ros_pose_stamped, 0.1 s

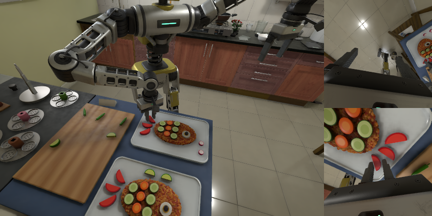R 321 -178 836, 0 0 -100, 13 -99 0, 25. L 439 322 1122, 0 0 -100, 0 -100 0, 110. Base. Camera 776 -356 1357, -65 34 -68, 42 90 5
right_pose: {position: {x: 0.3205, y: -0.1783, z: 0.8357}, orientation: {x: -0.998, y: -0.063, z: 0.000, w: 0.001}}
right_gripper: {position: 0.0249}
left_pose: {position: {x: 0.4393, y: 0.3217, z: 1.1221}, orientation: {x: 1.000, y: 0.000, z: 0.000, w: 0.000}}
left_gripper: {position: 0.1100}
base: {forward: 0.0000, left: 0.0000, turn_left: 0.000}

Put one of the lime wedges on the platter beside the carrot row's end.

right_pose: {position: {x: 0.3216, y: -0.1869, z: 0.8572}, orientation: {x: -0.999, y: 0.039, z: 0.000, w: 0.001}}
right_gripper: {position: 0.0329}
left_pose: {position: {x: 0.4392, y: 0.3216, z: 1.1222}, orientation: {x: 1.000, y: 0.000, z: 0.000, w: 0.000}}
base: {forward: -0.0001, left: 0.0000, turn_left: 0.000}
